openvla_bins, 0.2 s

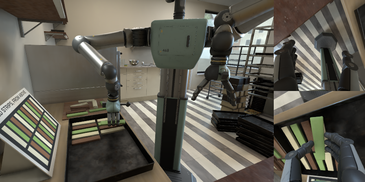R -138 176 843, -7 89 45, 20 45 -87, 28, tips 0 -24 144, 23 22 147, 0 22 147, -23 22 146. L 326 34 620, -1 96 27, -96 -9 25, 126, tips 0 76 145, 23 -74 147, 0 -74 147, -23 -74 147. Base. Camera 472, 2 -96 -27

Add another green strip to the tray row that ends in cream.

136 145 107 132 106 121 26 128 128 128 128 128 128 128 128 128 128 128 128 129 128 128 128 128 128 255 128 128 128 128 128 128 128 128 128 128 128 128 128 128 128
